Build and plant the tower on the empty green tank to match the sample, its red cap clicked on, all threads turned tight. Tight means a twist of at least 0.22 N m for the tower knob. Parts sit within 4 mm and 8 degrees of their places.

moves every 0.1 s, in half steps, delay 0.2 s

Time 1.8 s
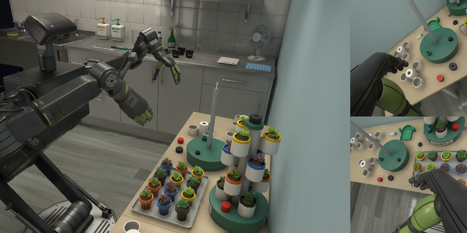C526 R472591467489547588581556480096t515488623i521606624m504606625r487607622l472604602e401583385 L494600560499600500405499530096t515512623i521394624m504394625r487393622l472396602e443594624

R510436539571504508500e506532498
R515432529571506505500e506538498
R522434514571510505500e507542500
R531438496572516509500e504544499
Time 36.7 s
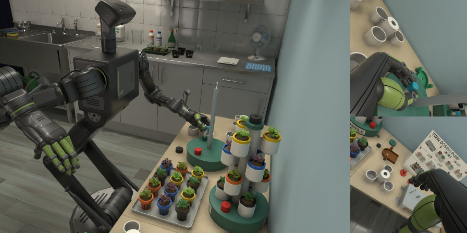C526 R430601389500600500595500469096t515488623i521606624m504606625r487607622l472604602e361597434 L547649533531513406412467466012t516467624i524440625m506441625r490457556l478458551e473649633

L499502498505500487500
L493502497508500480500
L491504497510500476500
L491504497508498476500
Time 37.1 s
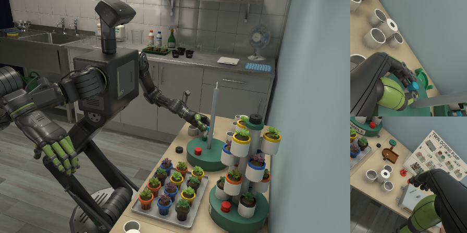C526 R430601389500600500595500469096t515488623i521606624m504606625r487607622l472604602e361597434 L547650533532513406410473466012t516467624i524440625m506441625r490457556l478458551e472650633

L494504499504498485500
Lt501487497i498507498
hold
hold
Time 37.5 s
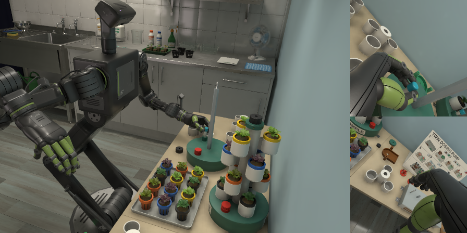C526 R430601389500600500595500469096t515488623i521606624m504606625r487607622l472604602e361597434 L545651532534513407407489464011t516467624i524440625m506441625r490457556l478458551e465654630

hold
L500504500501500494500
L497508499503500491500
L497514499504500492500
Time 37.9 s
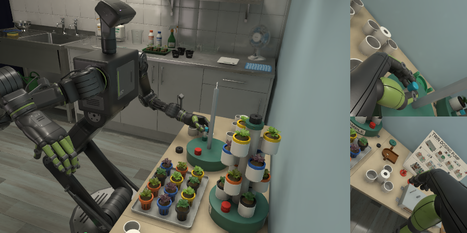C526 R430601389500600500595500469096t515488623i521606624m504606625r487607622l472604602e361597434 L545651532534513407407489464012t516467625i523440626m506441625r490457556l478458551e465654630

L500516500e493502497
L503512501e497500499
L503508501
Lt500487496m500504499
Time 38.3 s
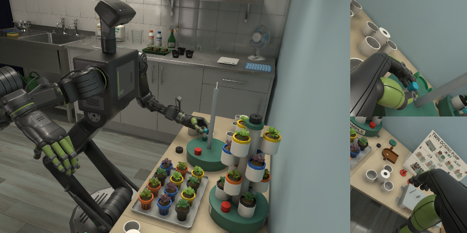C526 R430601389500600500595500469096t515488623i521606624m504606625r487607622l472604602e361597434 L544653532535514407407495464012t516467625i523440626m506441625r490457556l478458551e462655628

L501502502
hold
hold
Lt501491497i500505498m500504498
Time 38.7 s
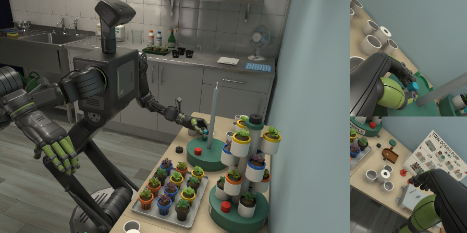C526 R430601389500600500595500469096t515488623i521606624m504606625r487607622l472604602e361596434 L544654532535513407407495464012t515467625i523440626m507441626r490457556l478458551e461655628

Lt500497499i500502499m500501499
L503500501t500501500i500499500m500499500
Lt500503500i499496500m500496500
Lt500505500i500495500m500495500
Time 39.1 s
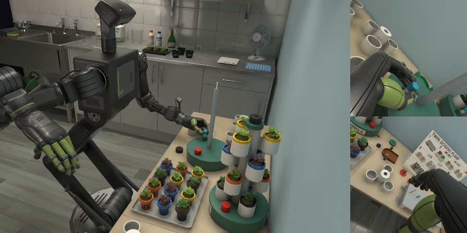C526 R430601389500600500595500469096t515488623i521606624m504606625r487607622l472604602e361596434 L544654532535514407407495464012t515468625i524440625m507441625r490457556l478458551e461655628

Lt500516500i500485500m500483500r500502504l500502504
Lt500522500i500479500m500477500r500501503l500501503
Li500482500r500502507l501502506
Lt500509499l501500503
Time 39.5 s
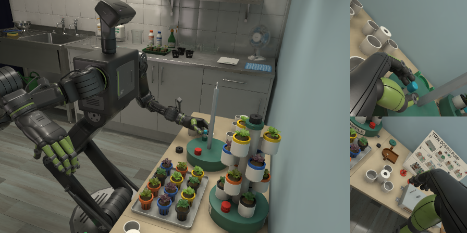C526 R430601389500600500595500469096t515488623i521606624m504606625r487607622l472604602e361596434 L545654532535514407407495464027t515475625i523433626m507433626r490458557l478459551e461655628

Lr500500504l500500503
Lr500500502l500500502
Lr500500502
hold
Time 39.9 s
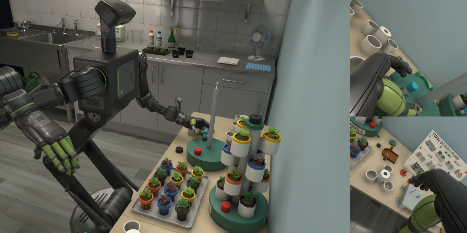C526 R430601389500600500595500469096t515488623i521606624m504606625r487607622l472604602e361596434 L545654532535513407407495464062t515491624i523415626m507414625r490459564l478460557e461655628

Ll500500501
L501498504r500500501
L494490526
L487482552504502502500l501501501
L489476566513510505500
L498474564523518506500e567396612
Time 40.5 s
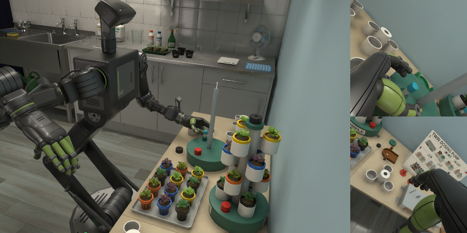C526 R430601389500600500595500469096t515488623i521606624m504606625r487607622l472604602e361596434 L544654534535514407407495464062t515492624i523415626m507414625r490460566l478460559e460654630

L508476555529520507500
L514480541532520507500
L514484534532520505500
L513484533532520505500
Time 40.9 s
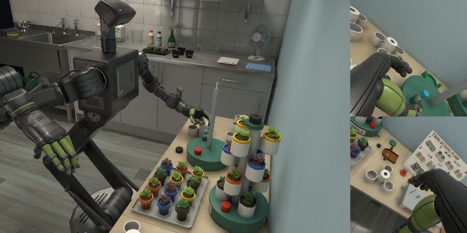C526 R430601389500600500595500469096t515488623i521606624m504606625r487607622l472604602e361596434 L542649547524529407404496474062t515492624i523415626m507414625r490460566l479461560e471634651

L514484534534520504500
L515484533533520502500
L515484533532520500500
L514484534532520500500
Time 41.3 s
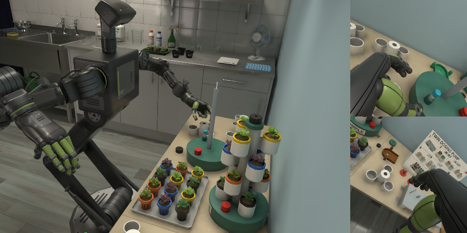C526 R430601389500600500595500469096t515488623i521606624m504606625r487607622l472604602e361596434 L544646555510552415401497487062t515492624i523415626m507414625r490460566l479461560e484610660

L513486533533520499500
L513490530532520497500
L510500529532520497500
L510516529531518496500
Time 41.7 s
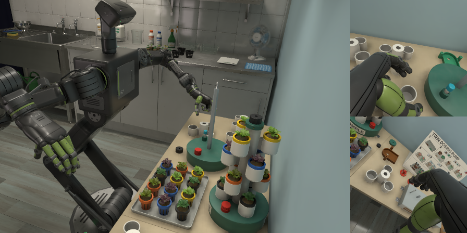C526 R430601389500600500595500469096t515488623i521606624m504606625r487607622l472604602e361596434 L547643563499571430400499501062t515492624i523415626m507414625r490460566l479461560e487596663

L508542519522512497500
L506560508509506499500
L502544503503502501500
L501516502
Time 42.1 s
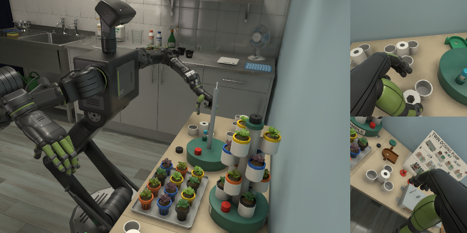C526 R430601389500600500595500469096t515488623i521606624m504606625r487607622l472604602e361596434 L549648569493584447401500513062t515492624i523415626m507414625r490460566l479461560e488595662

hold
hold
hold
hold
L500514500
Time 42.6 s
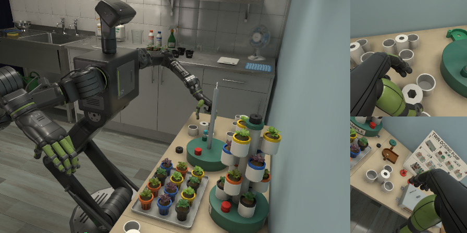C526 R430601389500600500595500469096t515488623i521606624m504606625r487607622l472604602e361596434 L549653570492585448401500514062t515492624i523415626m507414625r490460566l479461560e488598662

L499530498
L499534498
L500530500
L500528500
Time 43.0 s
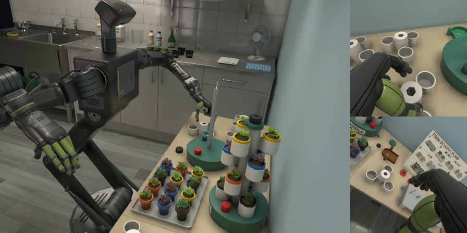C526 R430601389500600500595500469096t515488623i521606624m504606625r487607622l472604602e361596434 L548657569492585448401500514062t515492624i523415626m507414625r490460566l479461560e489599661

L501526502499500498500
L501516502
hold
hold
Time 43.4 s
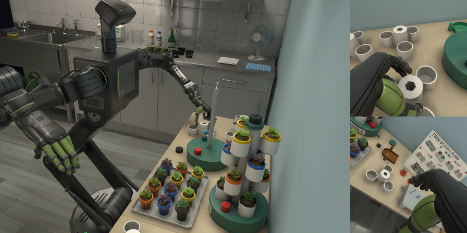C526 R430601389500600500595500469096t515488623i521606624m504606625r487607622l472604602e361596434 L548663570493585447401500514062t515492624i523415626m507414625r490460566l479461560e489602660

hold
hold
L503498501
hold
L503498501
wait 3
Lt500494500i500504500m500505500
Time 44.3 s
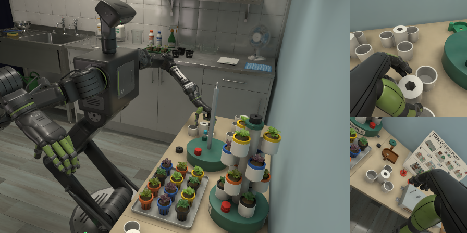C526 R430601389500600500595500469096t515488623i521606624m504606625r487607622l472604602e361596434 L548663569493585447401500514062t515492624i523415626m507414625r490460566l479461560e489603660

hold
Li500504500m500505500
Lt500496500i500505500m500505500
Lt500496500i500505500m500505500
Lt500501500i500505500m500505500
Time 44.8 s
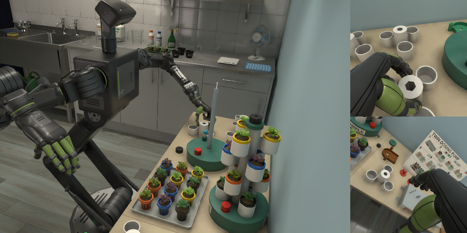C526 R430601389500600500595500469096t515488623i521606624m504606625r487607622l472604602e361596434 L548663569493585447401500514052t515487624i523419626m507419626r490460566l479461560e489603660

Li500505500m500502500
Li500506500m500500499
Li500506500
Li500506500
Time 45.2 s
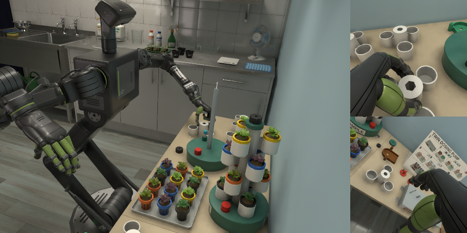C526 R430601389500600500595500469096t515488623i521606624m504606625r487607622l472604602e361596434 L548663569493585447401500514047t515487624i523426626m507423626r490460566l479461560e489603660

Lt500495500i500502499m500502500
Lt501486499i500505498m500506499r500500497l500499498
Lt501478497i499508498m499509498l501500497
Lt501479497i499510498m499509498r500500497l501500497
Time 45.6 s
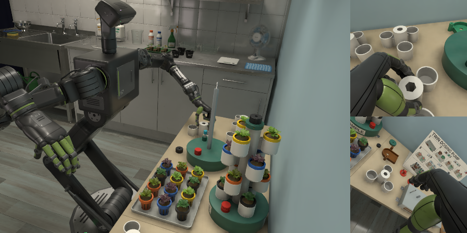C526 R430601389500600500595500469096t515488623i521606624m504606625r487607622l472604602e361596434 L548663569493585447401500514045t515487624i524429625m507424625r490460566l479461560e489603660

Lt501481497i499512498m500511498r500500497l501500497
Lm500512497r500500497
Lt501488498i499508498m500509498r500500497l500500498
Lm500508498r500500497l500500498
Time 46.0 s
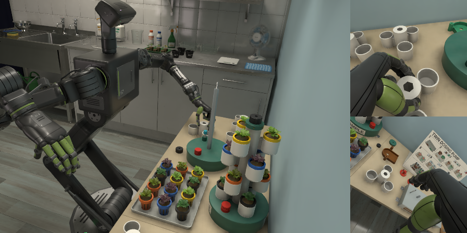C526 R430601389500600500595500469096t515488623i521606624m504606625r487607622l472604602e361596434 L548663569493585447401500514037t515482624i524432625m506426625r490460562l479461556e489603660

Ll500500498
Lt501486498i499506499r500499497l500499498
L501484502
L503458501
L504426499t501485497i499507498r499499499l500499499
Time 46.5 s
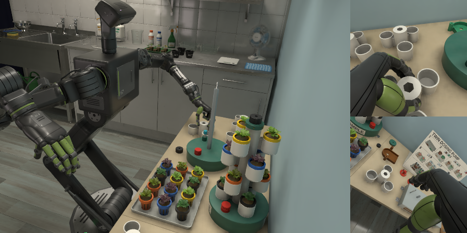C526 R430601389500600500595500469096t515488623i521606624m504606625r487607622l472604602e361596434 L548663569493585447401500514038t515482624i524432625m506427625r491459558l479460553e489603660

L503404501t501486497i499506498m500507498
L507392495501502502500t501484497i499507498m500508498r499499499l500499499
L515392483t501482497i499508498m500509498r500499499
L525396469500504500500t501480496i499509498m500510497
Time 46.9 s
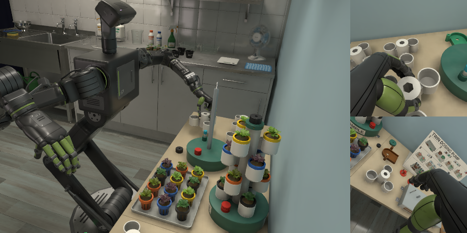C526 R430601389500600500595500469096t515488623i521606624m504606625r487607622l472604602e361596434 L549646569493585447401500514038t515482624i524432625m506427625r490458557l478459551e488596662

L532402459500506500500r500499499
L537406455500508500500
L539408451500506500500t503481496
L536406449500506500500
